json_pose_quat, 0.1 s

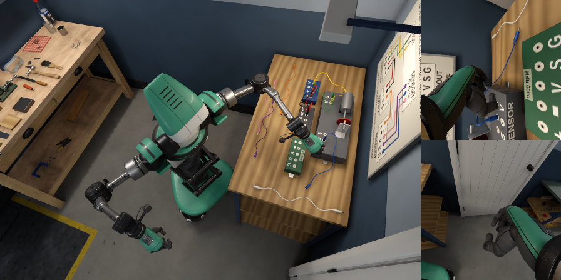R 415 -394 232, 0 35 -94, 100 -9 -3, 10, tips 18 29 107, 17 65 108, 6 44 74, -10 40 66, -22 39 59. L 604 446 109, 23 53 -81, -92 39 0, 9, tips 18 -30 106, 18 -64 108, 6 -43 75, -10 -40 66, -22 -39 59. Base. Camera 756 -287 1347, -43 27 -86, 69 72 -11
{"right": {"position": [0.415, -0.394, 0.232], "rotation": [0.131, -0.727, -0.663, -0.120], "gripper": 0.010, "thumb": [0.018, 0.029, 0.107], "index": [0.017, 0.065, 0.108], "middle": [0.006, 0.044, 0.074], "ring": [-0.010, 0.040, 0.066], "little": [-0.022, 0.039, 0.059]}, "left": {"position": [0.604, 0.446, 0.109], "rotation": [0.254, -0.526, 0.794, 0.168], "gripper": 0.009, "thumb": [0.018, -0.030, 0.106], "index": [0.018, -0.064, 0.108], "middle": [0.006, -0.043, 0.075], "ring": [-0.010, -0.040, 0.066], "little": [-0.022, -0.039, 0.059]}, "base": [0.000, 0.000, 0.000]}

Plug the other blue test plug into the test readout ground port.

{"right": {"position": [0.415, -0.394, 0.231], "index": [0.017, 0.064, 0.108], "little": [-0.021, 0.039, 0.059]}, "left": {"position": [0.614, 0.432, 0.100], "rotation": [0.184, -0.559, 0.798, 0.131], "little": [-0.021, -0.040, 0.059]}}
